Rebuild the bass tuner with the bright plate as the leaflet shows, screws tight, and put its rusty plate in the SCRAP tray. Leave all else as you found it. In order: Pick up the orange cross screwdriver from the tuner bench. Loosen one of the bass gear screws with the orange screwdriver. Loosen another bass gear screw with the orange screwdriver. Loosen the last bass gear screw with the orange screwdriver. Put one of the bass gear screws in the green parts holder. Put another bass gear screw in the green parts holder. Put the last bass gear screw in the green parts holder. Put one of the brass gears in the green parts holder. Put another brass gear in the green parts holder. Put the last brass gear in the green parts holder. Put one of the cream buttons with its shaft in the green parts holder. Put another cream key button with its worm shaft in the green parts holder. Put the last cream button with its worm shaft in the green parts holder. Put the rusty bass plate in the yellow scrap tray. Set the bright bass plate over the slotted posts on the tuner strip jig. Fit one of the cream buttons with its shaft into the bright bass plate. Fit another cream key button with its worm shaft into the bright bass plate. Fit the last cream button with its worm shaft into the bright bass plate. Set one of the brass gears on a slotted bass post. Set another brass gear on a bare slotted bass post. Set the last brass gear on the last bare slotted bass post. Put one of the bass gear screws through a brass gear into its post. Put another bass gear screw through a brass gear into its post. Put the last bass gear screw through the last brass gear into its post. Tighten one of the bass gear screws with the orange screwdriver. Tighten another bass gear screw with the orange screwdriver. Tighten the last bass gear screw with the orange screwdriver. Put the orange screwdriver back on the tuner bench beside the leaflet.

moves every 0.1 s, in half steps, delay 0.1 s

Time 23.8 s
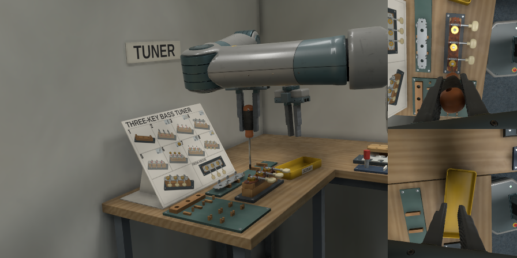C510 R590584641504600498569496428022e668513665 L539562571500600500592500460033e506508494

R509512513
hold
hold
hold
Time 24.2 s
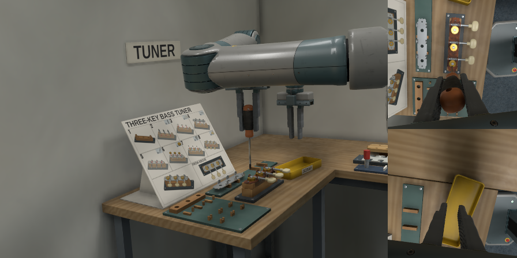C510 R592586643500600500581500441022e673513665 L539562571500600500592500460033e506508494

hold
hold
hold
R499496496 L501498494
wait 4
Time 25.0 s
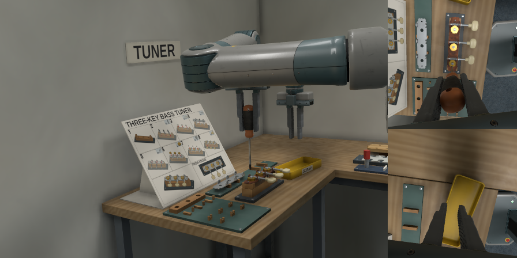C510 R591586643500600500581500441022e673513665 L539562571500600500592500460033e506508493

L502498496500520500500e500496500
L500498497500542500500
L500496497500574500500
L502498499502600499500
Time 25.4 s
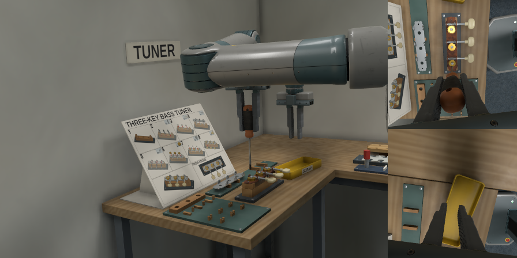C510 R591586643500600500581500441022e673513665 L539562571500600500585500448033e506507493

L503498498502618499500
L503498498502630499500
L502496496501634502500
L500496497501636502500e500498500
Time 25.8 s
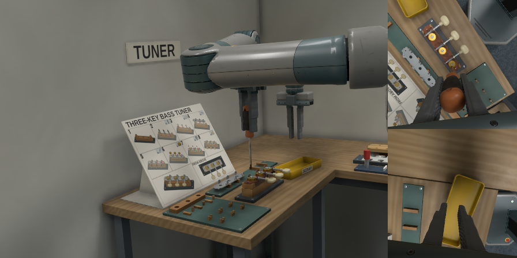C510 R591586643500600500581500441022e673513665 L539562571501600500537500407033e506508493

L502498499501636502500
L502498499500636500500
L502498499500636500500
L502498496500638500500
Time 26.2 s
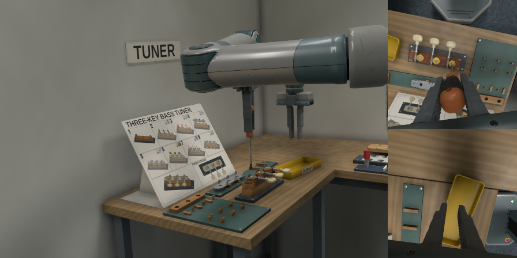C510 R591586643500600500581500441022e673513665 L539562571500600500462500407033e506507494

L502498496500638500500
L502498496500636500500
L500496497500630500500
L500496497500620500500e500498500
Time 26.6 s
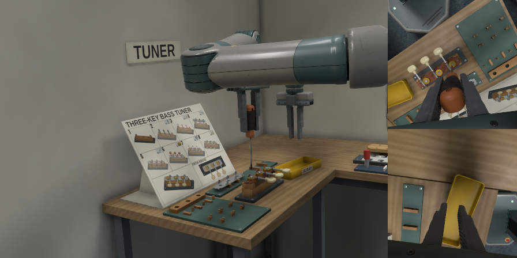C510 R591586643500600500581500441022e673513665 L539562571500600500409500459033e506508494

L500498497500598500500
L500498497500572500500
L500498497500544500500
hold
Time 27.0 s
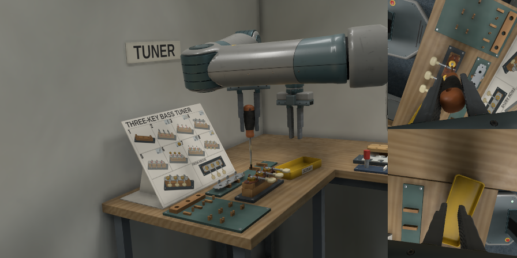C510 R591586643500600500581500441022e673513665 L539562571500600500401500511033e506507494

hold
hold
hold
L502500496502482499500
L502504496502460499500
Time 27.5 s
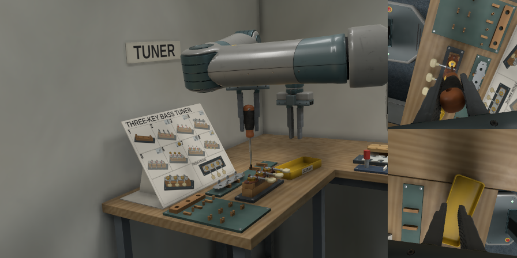C510 R591586643500600500581500441022e673513665 L539562571500600500402500517033e506507494

L502510496502430499500
L501514494500406500500e500508500
L501518494500390500500e500508500
L501518494500384500500
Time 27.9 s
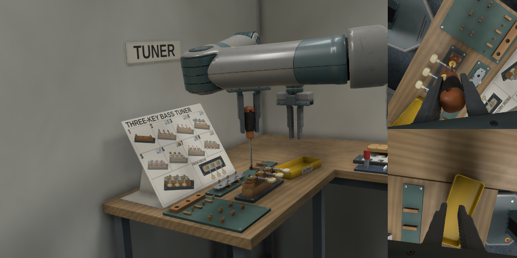C510 R591586643500600500581500441022e673513665 L539563571500600500401500486033e506509493

L501516494500392500500
L501514494500408500500
L501514494500434500500
L502514496501460502500
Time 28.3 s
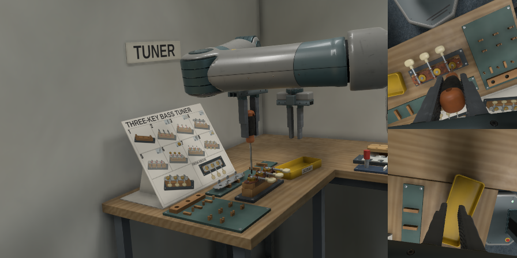C510 R591586643500600500581500441022e673513665 L539566570500600500427500432033e506510493

L502516496
L502516496501486502500
L502512496500452500500
L502508496499408498500
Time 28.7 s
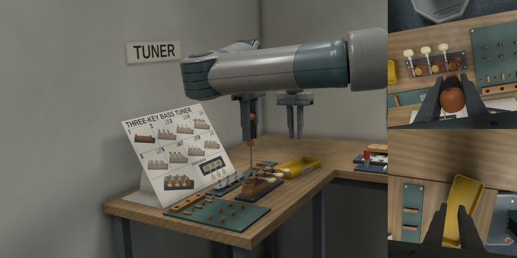C510 R591586643500600500581500441022e673513665 L539569570499600501440500420033e506512492

L503508498499372498500
L503508498499358498500
L503508498500352500500
L503508498500350500500
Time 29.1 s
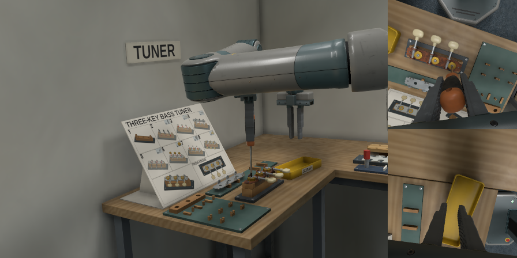C510 R591586643500600500581500441022e673513665 L539569570499600500494500400033e506513493

L502508499500350500500e503512505
L502508499500350500500e503512505
R500498497 L500508500500350500500e503512505
L500508500500350500500e505516507
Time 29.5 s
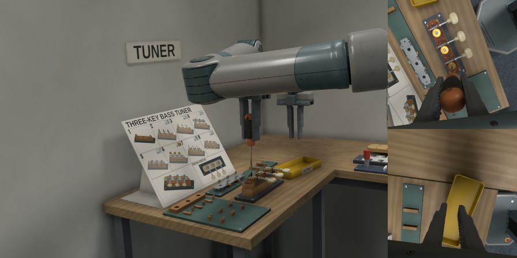C510 R591586643500600500581500441022e673513665 L540569571499600500570501428033e506514494

L500508500500350500500e503516505
L499508498500352500500
L499508498502352499500
L499508498500350500500e498492497
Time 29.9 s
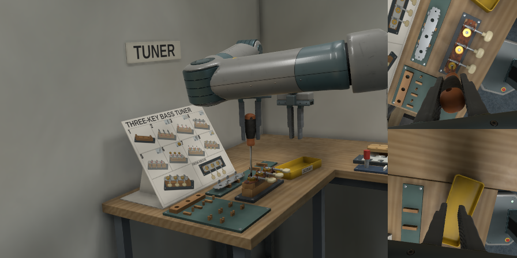C510 R591586643500600500581500441022e673513665 L540569571499600499600501503033e507516495

L498508497500350500500e497484495
R500498497 L498508497500350500500e497486495
L498508497500350500500e500500500
L498506497500350500500
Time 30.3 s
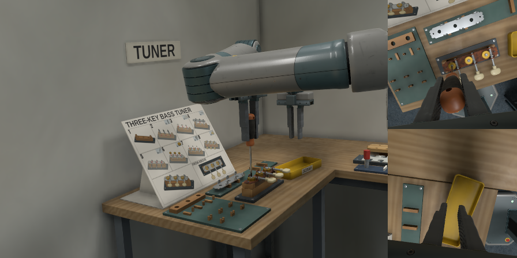C510 R591586643500600500581500441022e673513665 L539569571500600499565501576033e507514494

L498506494500350500500
L498506494500352500500
L500506493500352500500
L500506493500358500500
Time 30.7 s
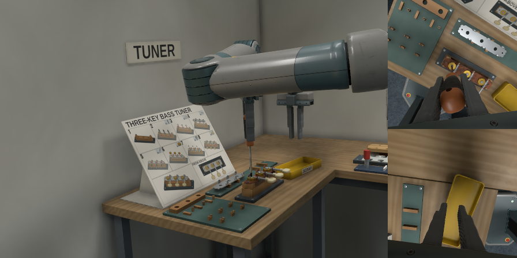C510 R591586643500600500581500441022e673513665 L539569571501600500487500599033e506515494

L501500494498396501500e500498500
L501494494498448501500e497472500
L500492497498524501500e498458504
L502492499500586500500e498468501
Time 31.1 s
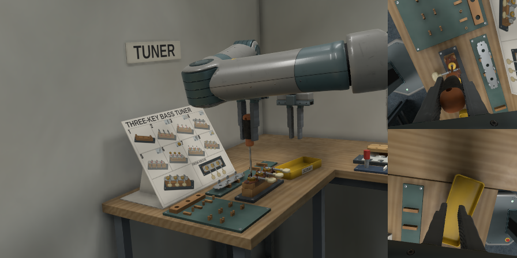C510 R591586643500600500581500441022e673513665 L539569571501600500431500573033e506515493

L502494499500628500500e501482504
L502496499500646500500
L503498498500650500500
L504496499500652500500
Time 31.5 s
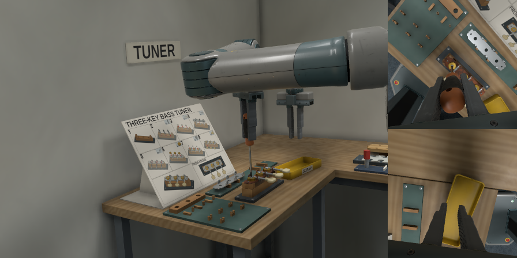C510 R591586643500600500581500441022e673513665 L539568571500600499481501598033e506511493

L504496499500652500500
L503498498500652500500e502490506
L503498498500652500500
L505498497500652500500
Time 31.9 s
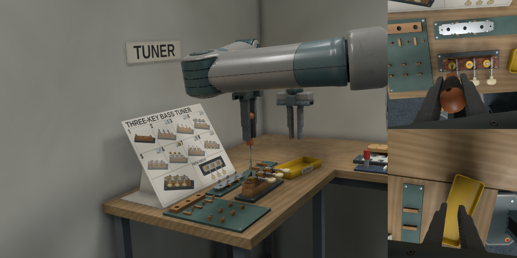C510 R591586643500600500581500441022e673513665 L539568571500600499561501579033e506511494

L505498497500652500500
L504498495500652500500
L504498495500652500500
L503498493500652500500e500494500
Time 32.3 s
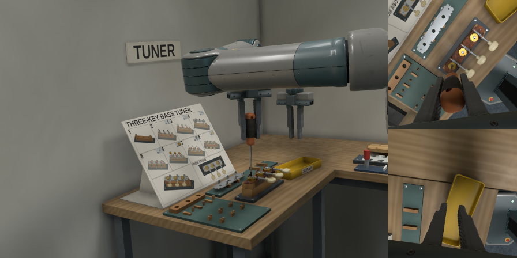C510 R591586643500600500581500441022e673514665 L540568571500600499600500507033e506510494

L501498494500652500500
L501498494500652500500
L501498494500652500500
L501498494500652500500
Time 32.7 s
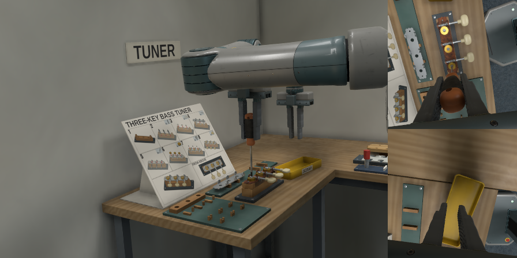C510 R591586643500600500581500441022e673513665 L540568571499600500571500429033e506509493

L498496494502652499500
L498496494502652499500e497498492
L498498494502650499500
L499498496500640500500
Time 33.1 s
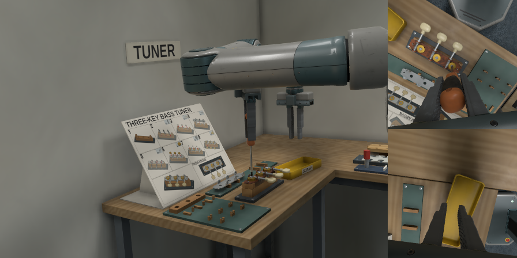C510 R591586643500600500581500441022e673513665 L540568570500600500494500400033e505509493

L499500496500620500500
L499504498500582500500
L500510497
L500510497
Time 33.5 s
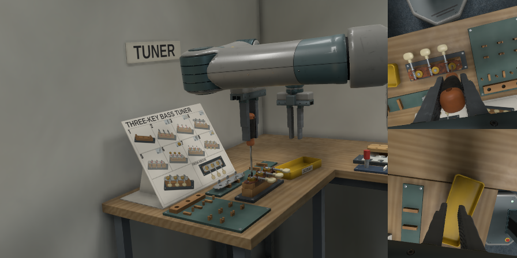C510 R591586643500600500581500441022e673513665 L539568570500600500431500428033e505509492

hold
hold
hold
L502504496500454500500
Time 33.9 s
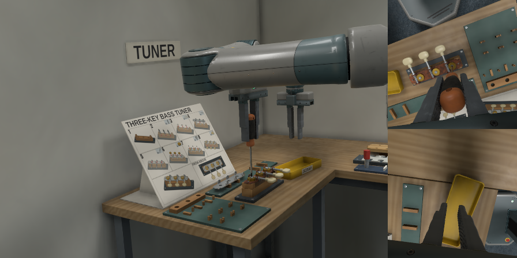C510 R591586643500600500581500441022e673512665 L539569570500600501426500433033e505509492

L503502498500408500500
L503500498500370500500
L503500498500356500500
L503500498500352500500
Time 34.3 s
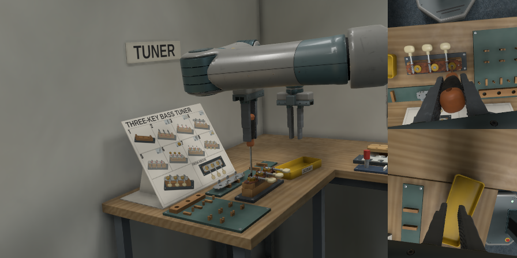C510 R591586643500600500581500441022e673513665 L539569570500600501455500411033e506510492

L502500499500350500500e502508503
L502500499500350500500
L502500499500350500500
L502500499500350500500e503504508
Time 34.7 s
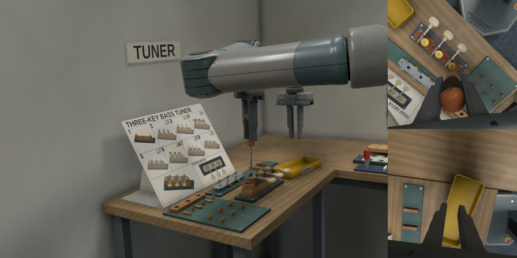C510 R591586643500600500581500441022e673512665 L539569571499600500535500406033e506511493

L502500499500348500500
L502500499500346500500
L502500499500344500500
L500500497500344500500
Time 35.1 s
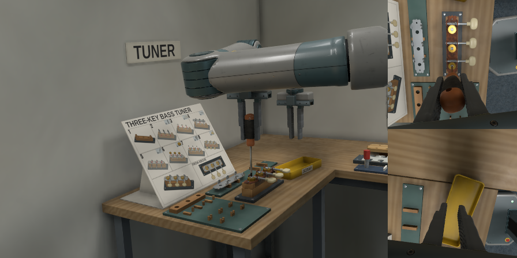C510 R591586643500600500581500441022e673513665 L540569571500600500593500464033e506511493

L500500497500344500500
L499500498500344500500
L499500498500344500500e502508503
L499500498500346500500
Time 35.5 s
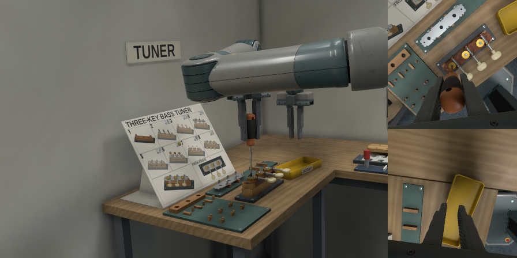C510 R591586643500600500581500441022e673513665 L539569571500600500588500548033e506513494

L499500496500346500500
L499500496500346500500
L499500496500344500500
L499500496500344500500e500514497
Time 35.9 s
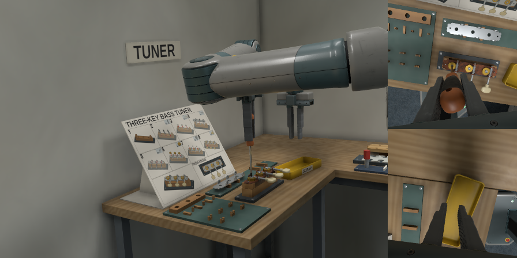C510 R591586643500600500581500441022e673513665 L539569571500600500520500598033e506515494

L501500494500346500500
L501496494500376500500e500500500
L502490496500422500500e500484503
L502488496500494500500e496464498
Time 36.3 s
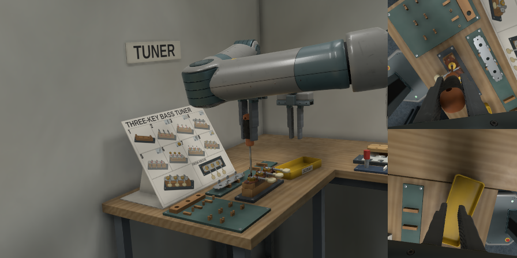C510 R591586643500600500581500441022e673513665 L539569571500600500441500581033e507516493

L502488499500564500500e498460504
L500492497500614500500
L503496498500640500500
L502496499500648500500
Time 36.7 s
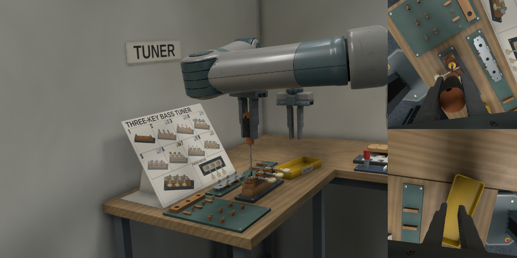C510 R591586643500600500581500441022e673513665 L539568571500600500454501589033e506511493

L503496498500652500500
L503498498500652500500
L503498498500652500500e501494502
L503498498500652500500
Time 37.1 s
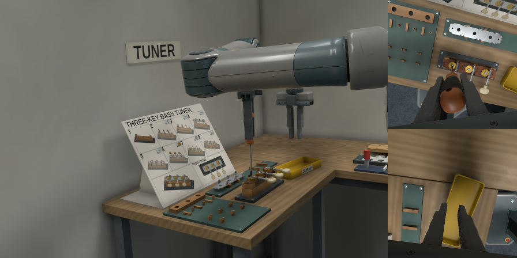C510 R591586643500600500581500441022e673513665 L539567571500600499535501594033e506510494

L502498496500652500500
L502498496500652500500
L502498496500652500500
L502496496500652500500
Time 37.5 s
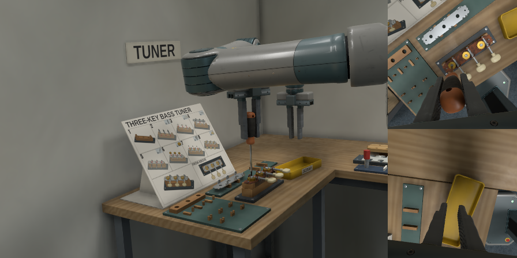C510 R591586643500600500581500441022e673512665 L539567571500600499593500536033e506509494

L502498496500652500500
L501498494500652500500
L501498494500652500500e498492497
L501498494501652502500
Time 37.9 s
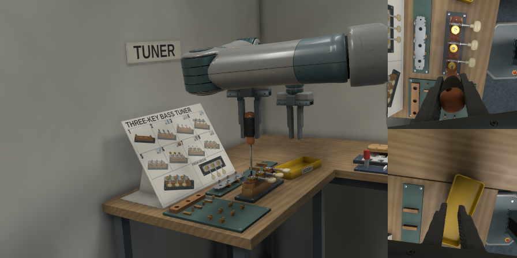C510 R591586643500600500581500441022e673512665 L540567571500600499588500453033e506509494

L499498496502652499500
L499496496500652500500
L499496496500652500500
L499496496500652500500
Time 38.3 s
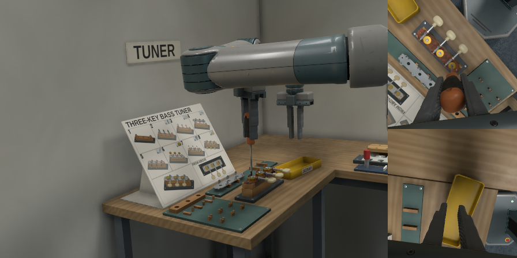C510 R591586643500600500581500441022e673513665 L539567571500600500523500403033e506508493

L499498496500644500500e500498500
L499498496502630499500
L500502497502598499500
L500508497502558499500
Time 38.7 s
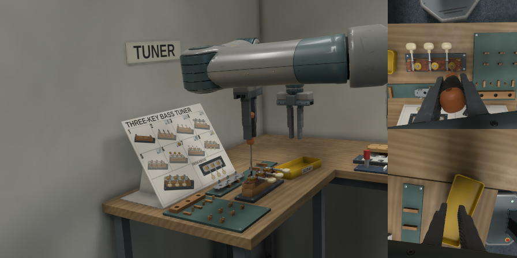C510 R591586643500600500581500441022e673512665 L539567570500600500445500416033e505508493

L500510497
hold
hold
hold
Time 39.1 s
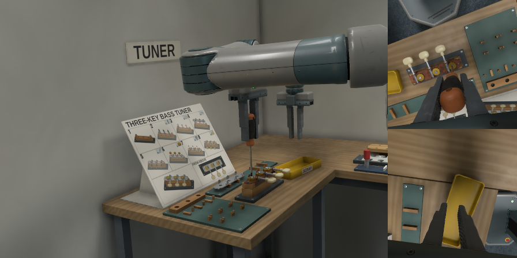C510 R591586643500600500581500441022e673512665 L539569570500600501426501433033e505509492

L503500498500454500500
L503500498500408500500
L503500498500370500500e503500508
L503500498500358500500
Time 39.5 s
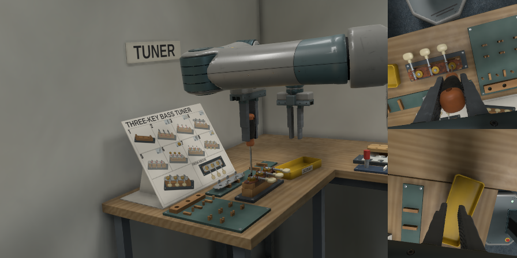C510 R591586643500600500581500441022e673512665 L539569570500600501440500420033e505509492

L503500498500352500500
L503500498500352500500
L502500499500350500500
L502500499500352500500
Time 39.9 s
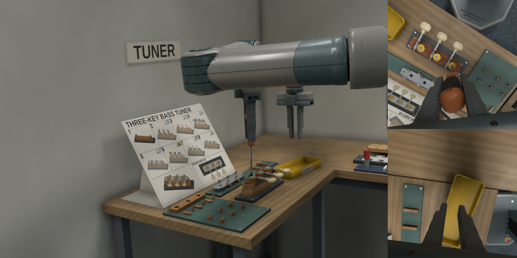C510 R591586643500600500581500441022e673513665 L539569570499600500516500401033e506509493

L502500499500350500500
L502500499500348500500e502506503
L500500497500346500500
L500500497500344500500
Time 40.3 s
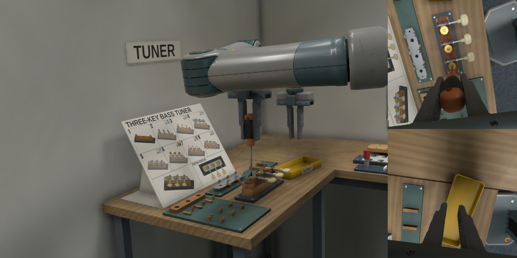C510 R591586643500600500581500441022e673513665 L540569571499600500584500445033e506510493

L500500497500344500500
L499500498500344500500e503506508
L499500498500346500500
L499500498500346500500
